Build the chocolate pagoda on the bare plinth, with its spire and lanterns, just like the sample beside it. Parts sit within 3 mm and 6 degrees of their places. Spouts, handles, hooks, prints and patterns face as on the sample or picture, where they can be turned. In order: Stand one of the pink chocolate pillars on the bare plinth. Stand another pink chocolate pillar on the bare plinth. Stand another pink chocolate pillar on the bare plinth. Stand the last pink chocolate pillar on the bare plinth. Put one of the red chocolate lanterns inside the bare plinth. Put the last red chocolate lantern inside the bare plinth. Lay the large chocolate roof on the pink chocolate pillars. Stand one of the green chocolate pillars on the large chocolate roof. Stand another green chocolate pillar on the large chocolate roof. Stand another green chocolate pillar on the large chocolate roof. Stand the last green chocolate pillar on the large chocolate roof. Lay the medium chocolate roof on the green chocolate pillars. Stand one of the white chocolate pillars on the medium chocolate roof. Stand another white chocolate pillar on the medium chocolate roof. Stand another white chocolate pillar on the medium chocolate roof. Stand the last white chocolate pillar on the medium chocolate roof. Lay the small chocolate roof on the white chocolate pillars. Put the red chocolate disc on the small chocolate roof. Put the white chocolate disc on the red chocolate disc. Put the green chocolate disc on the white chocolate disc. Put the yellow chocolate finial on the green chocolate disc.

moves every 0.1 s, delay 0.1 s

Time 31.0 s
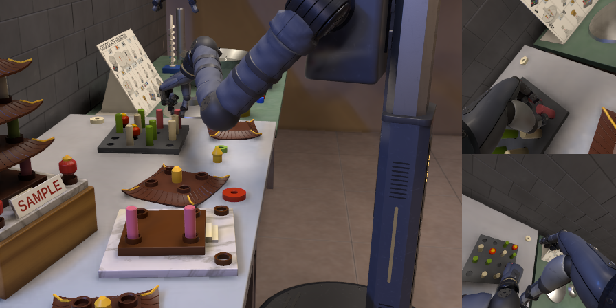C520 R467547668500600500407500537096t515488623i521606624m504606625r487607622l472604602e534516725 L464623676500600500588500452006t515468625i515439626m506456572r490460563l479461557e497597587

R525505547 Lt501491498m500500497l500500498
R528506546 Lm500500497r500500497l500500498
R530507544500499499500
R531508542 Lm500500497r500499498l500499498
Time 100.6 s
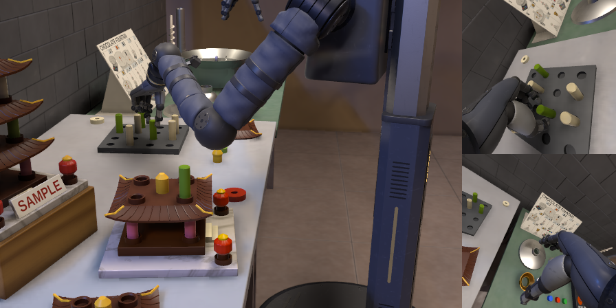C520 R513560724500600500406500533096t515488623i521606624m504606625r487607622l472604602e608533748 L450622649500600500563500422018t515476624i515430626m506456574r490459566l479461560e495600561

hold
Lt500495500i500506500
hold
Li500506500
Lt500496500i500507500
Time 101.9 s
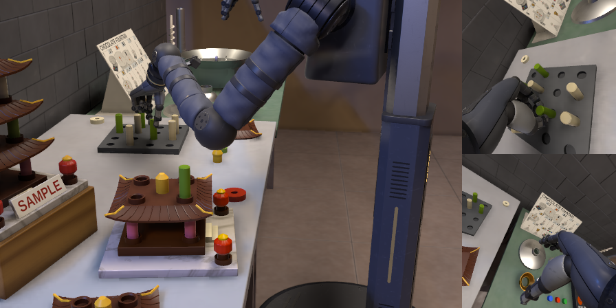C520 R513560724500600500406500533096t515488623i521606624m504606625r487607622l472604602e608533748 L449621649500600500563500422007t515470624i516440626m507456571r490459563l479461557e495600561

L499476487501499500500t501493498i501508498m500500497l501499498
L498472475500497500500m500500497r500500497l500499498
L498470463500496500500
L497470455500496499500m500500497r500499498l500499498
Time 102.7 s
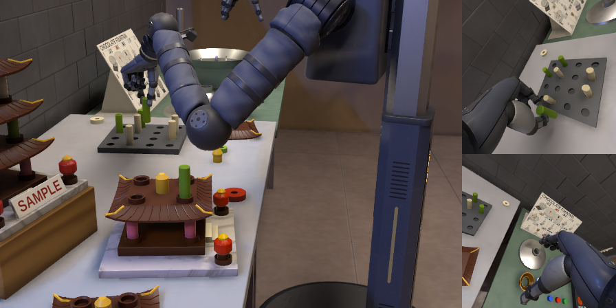C520 R513560724500600500406500533096t515488623i521606624m504606625r487607622l472604602e608533748 L448599623499600500569501427007t515470624i516440626m507456565r490459559l479459553e492594544

L500481446500495499500
L500483446499495500500
L500484446499494500500e516489462
L501485446500494500500e519489463
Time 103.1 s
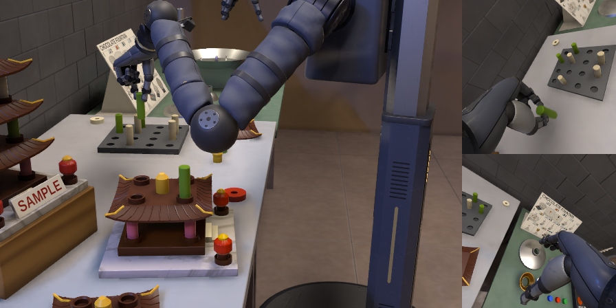C520 R513560724500600500406500533096t515488623i521606624m504606625r487607622l472604602e608533748 L448591601499600500574501433007t515470624i516440626m507456565r490458558l479459552e496589527

L502487445500494499500e523489463
L503488445499494499500e525489465
L503490445499493500500e528491470
L503492445500493500500e530496476
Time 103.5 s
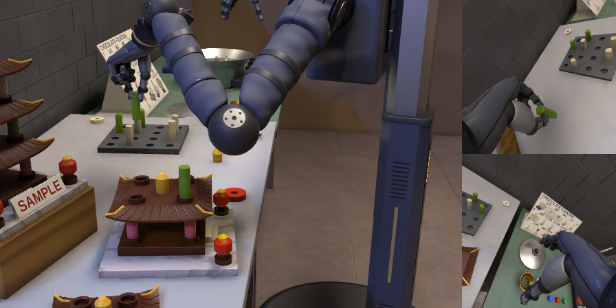C520 R513559724500600500406500533096t515488623i521606624m504606625r487607622l472604602e608533748 L449585577500600500580501440007t515470624i516440626m507456565r490458558l479459552e506585511

L504493444500494500500e530501483
L504494444499495499500e527505489
L505496444499495499500
L505498443499496500500
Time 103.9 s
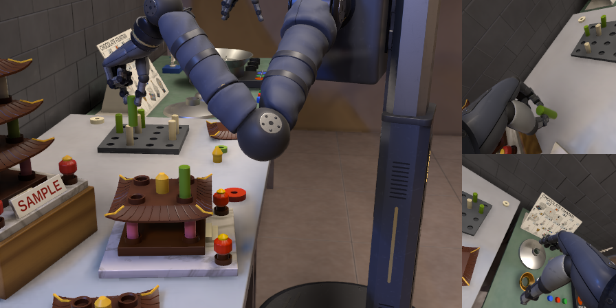C520 R513560724500600500406500533096t515488623i521606624m504606625r487607622l472604602e608533748 L451582554499600500585501447007t515470624i516440626m507456565r490458558l479459552e519585503

L507500443500497500500
L508502443500497499500e526499490
L508504444499497499500e525496489
L508505444499497500500
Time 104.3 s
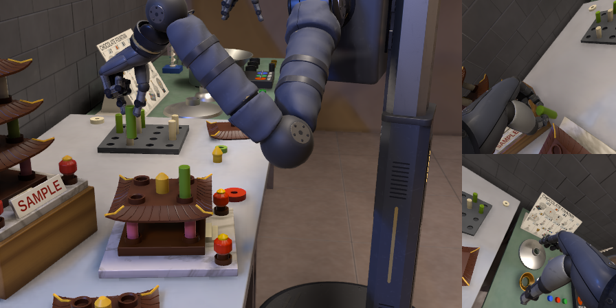C520 R513560724500600500406500533096t515488623i521606624m504606625r487607622l472604602e608533748 L454581530499600501588501452007t515470624i516440626m507456565r490458558l479459552e530587501

L509509446500497500500e521499495
L510512447e523495492
L510513452499498499500e519496495
L509514460
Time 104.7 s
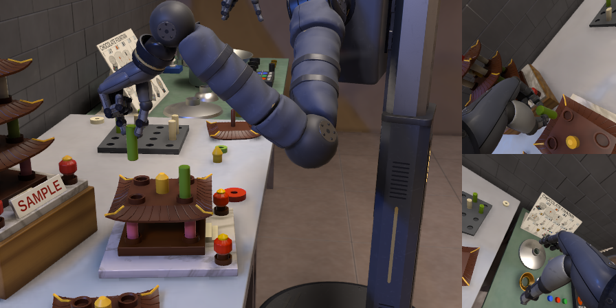C520 R513560724500600500406500533096t515488623i521606624m504606625r487607622l472604602e608533748 L458584506499600500589501455007t515470624i516440626m507456565r490458558l479459552e539586498

L507514471
L505513483
L502509492
L501504497
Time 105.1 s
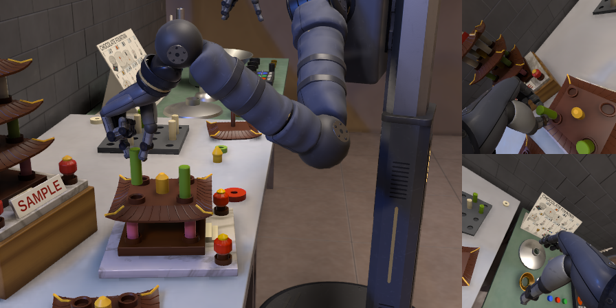C520 R513559724500600500406500533096t515488623i521606624m504606625r487607622l472604602e608533748 L461590493500600500590500456007t515470624i516440626m507456565r490458558l479459552e543586498

hold
hold
hold
L499501500500500501500
L499503501499500502500
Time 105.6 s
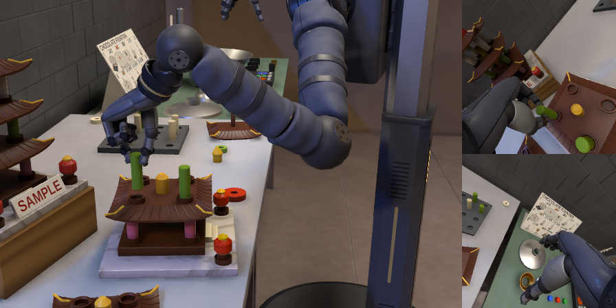C520 R513560724500600500406500533096t515488623i521606624m504606625r487607622l472604602e608533748 L462591492500600500590500456007t516470624i516440626m507456565r490458558l479459552e544587498

L499506501
L500508500
L500509500
L500509500
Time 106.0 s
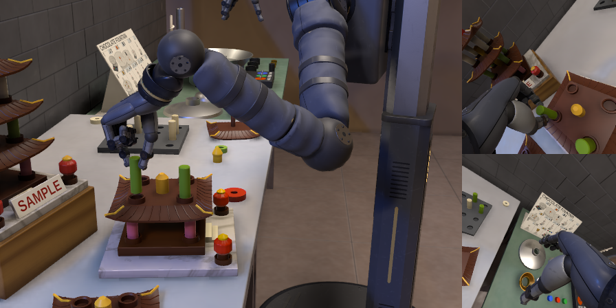C520 R513560724500600500406500533096t515488623i521606624m504606625r487607622l472604602e608533748 L461593492498600499590501456007t516470624i516440626m507456565r490458558l479459552e545588499

L500507500
L500505500
L501503500
hold
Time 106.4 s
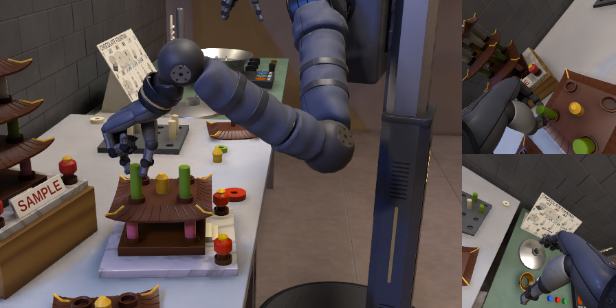C520 R513559724500600500406500533096t515488623i521606624m504606625r487607622l472604602e608533748 L461596492498600499590501456007t516470624i516440626m507456565r490458558l479459552e546589500

L500500500
hold
Lt501494499i501505499
L500500500t500498500i500502500
L500501500t500501500i500499500
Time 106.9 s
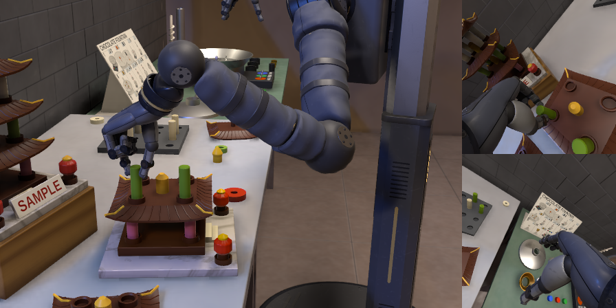C520 R513559724500600500406500533096t515488623i521606624m504606625r487607622l472604602e608533748 L461597492498600499590501456007t516470624i516440626m507456565r490458558l479459552e546590501

L500500500t500502500i500498500
L500498500t500503499i500497499
L500493500t500504500i499496500
L500489501t500506500i499491499m500501503r500500502l500501502
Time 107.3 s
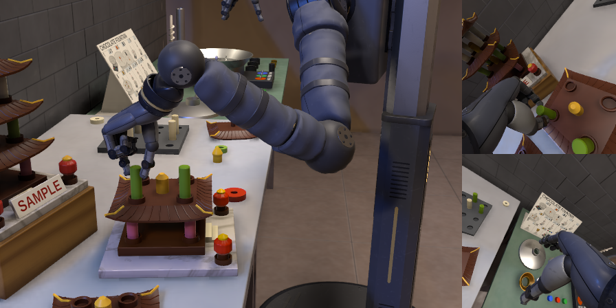C520 R513559724500600500406500533096t515488623i521606624m504606625r487607622l472604602e608533748 L461597492498600499590501456010t515472624i516438626m507456565r490458558l479459552e546589501

L500484503t500503501m500502504r500500504
L500482509t500501500i500495499m500500507l500501505
L500487524i500499500r500500503
L499496540m499499505r500500502l501501504
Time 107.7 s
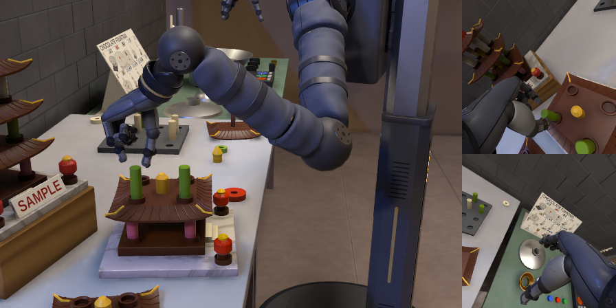C520 R513559724500600500406500533096t515488623i521606624m504606625r487607622l472604602e608533748 L461591494498600499590501456018t515477625i515430625m507457569r490458561l478460555e544588499

L497502551r500500502
L496505555r500500502
L495506556501501500500m500500501l500500501
L494507555501502500500r500501501
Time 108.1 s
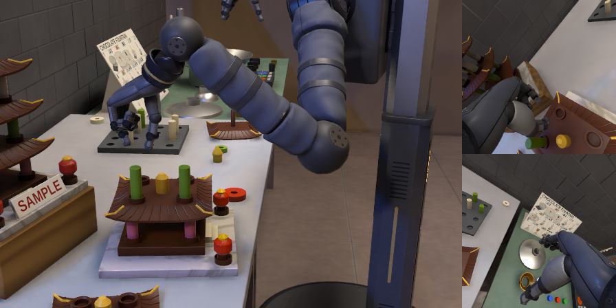C520 R513560724500600500406500533096t515488623i521606624m504606625r487607622l472604602e608533748 L460590514498600498590501456018t515476624i515429625m506457574r490458564l479461559e543590501

L493508555501503500500r500501501
L492507555500504500500
L491507555500505500500r500501501
L491507555501506500500
